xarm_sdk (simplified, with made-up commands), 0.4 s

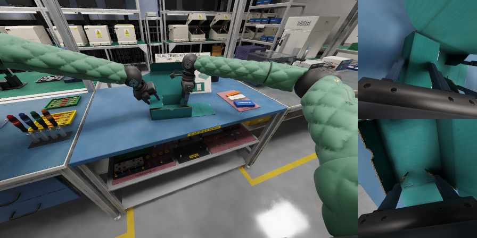R 797 -136 81, 0 13 -99, 100 0 0, 77. L 803 49 86, 43 -33 -84, 0 -93 37, 56. Base. Head -8 38. Camera 146 -12 456, 78 -11 -62, -14 -99 0
right.set_servo_cartesian([796.9, -135.8, 81.4, 179.9, -7.3, 90.1])
right.set_gripper_position(593)
left.set_servo_cartesian([802.6, 48.6, 86.3, 156.2, -23.4, 10.0])
left.set_gripper_position(434)
base.move(0.0, 0.0, 0.0)
head.move(-8.0, 38.0)

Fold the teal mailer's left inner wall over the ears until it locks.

right.set_servo_cartesian([797.4, -136.9, 73.1, 180.0, -6.9, 90.1])
right.set_gripper_position(599)
left.set_servo_cartesian([802.4, 41.4, 84.0, 162.1, -26.5, 8.5])
left.set_gripper_position(433)
base.move(0.0, -0.1, 0.0)
